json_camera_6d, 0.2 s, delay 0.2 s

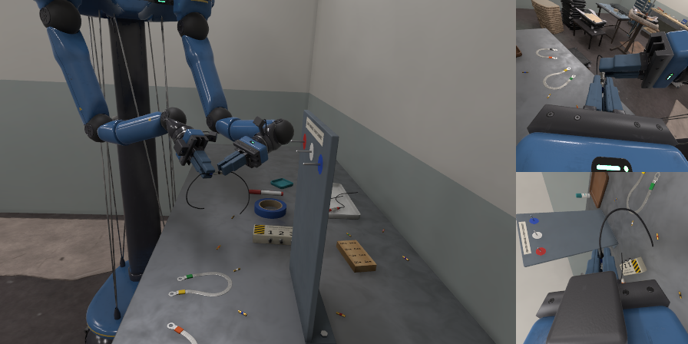R -135 -1 872, 53 69 -49, -47 72 51, 9. L -92 -11 899, -74 50 -45, -66 -40 64, 9. Base. Camera 520, 5 -94 -34
{"right": {"position": [-0.135, -0.001, 0.872], "rotation": [-0.708, 0.036, -0.706, -0.471, 0.721, 0.509], "gripper": 0.009}, "left": {"position": [-0.092, -0.011, 0.899], "rotation": [-0.138, -0.770, -0.623, -0.659, -0.398, 0.638], "gripper": 0.009}, "base": [0.000, 0.000, 0.000]}

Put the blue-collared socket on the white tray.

{"right": {"position": [-0.131, -0.001, 0.875], "rotation": [-0.706, 0.037, -0.708, -0.472, 0.720, 0.508], "gripper": 0.000}, "left": {"position": [-0.092, -0.011, 0.899], "rotation": [-0.137, -0.771, -0.622, -0.661, -0.396, 0.637], "gripper": 0.000}, "base": [0.000, 0.000, 0.000]}
